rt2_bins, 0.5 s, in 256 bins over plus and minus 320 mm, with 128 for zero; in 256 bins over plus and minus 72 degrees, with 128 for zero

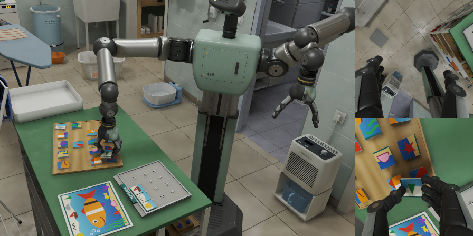R 469 -447 71, -7 -7 -99, -21 98 -6, 33, tips 0 -26 145, 23 24 146, 0 24 147, -23 24 146. L 454 304 381, 0 0 -100, 0 -100 0, 126, tips 0 76 145, 23 -74 147, 0 -74 147, -23 -74 147. Base. Camera 1637 47 1003, -85 -14 -51, -20 98 7

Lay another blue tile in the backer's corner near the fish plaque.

0 155 166 124 129 130 50 219 128 128 128 128 128 128 128 128 128 128 128 128 128 128 128 128 128 128 0 128 128 128 128 128 128 128 128 128 128 128 128 128 128 128
